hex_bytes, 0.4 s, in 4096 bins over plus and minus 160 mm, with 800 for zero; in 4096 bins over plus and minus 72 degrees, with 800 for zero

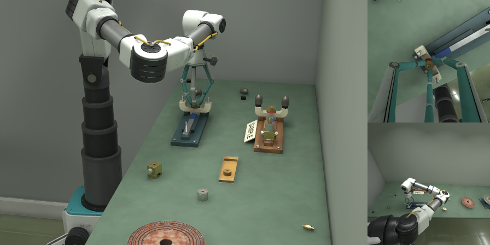R 38 728 1853, 0 100 0, -95 0 -32, 19, tips 0 -15 198, 17 5 199, -11 10 199. Base. Camera 795, 0 40 92, 100 1 0

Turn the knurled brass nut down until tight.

7FD7FB7FD7FD7FD89EF9C8008287EC7BE80C7E58137CA7E9800800800
